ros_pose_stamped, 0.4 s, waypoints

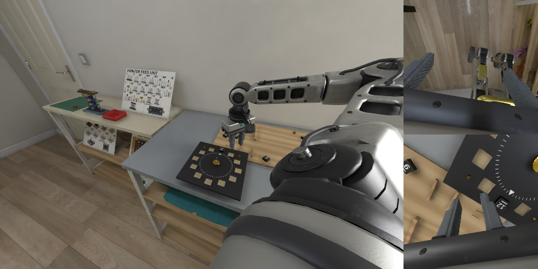R 275 -482 84, -3 -10 -99, 43 90 -10, 31. L 360 280 317, 0 0 -100, 0 -100 0, 110. Base. Head -49 34. Camera 98 -67 425, 54 -62 -57, -75 -66 0
right_pose: {position: {x: 0.2752, y: -0.4819, z: 0.0842}, orientation: {x: -0.222, y: -0.974, z: 0.052, w: 0.005}}
right_gripper: {position: 0.0310}
left_pose: {position: {x: 0.3597, y: 0.2795, z: 0.3174}, orientation: {x: -1.000, y: 0.000, z: 0.000, w: 0.000}}
left_gripper: {position: 0.1100}
base: {forward: 0.0000, left: 0.0000, turn_left: 0.000}
head: {pan: -0.851, tilt: 0.601}

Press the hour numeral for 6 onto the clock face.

right_pose: {position: {x: 0.2271, y: -0.5097, z: 0.0786}, orientation: {x: 0.168, y: -0.980, z: 0.097, w: 0.052}}
left_pose: {position: {x: 0.3597, y: 0.2793, z: 0.3170}, orientation: {x: -1.000, y: -0.001, z: 0.000, w: 0.000}}
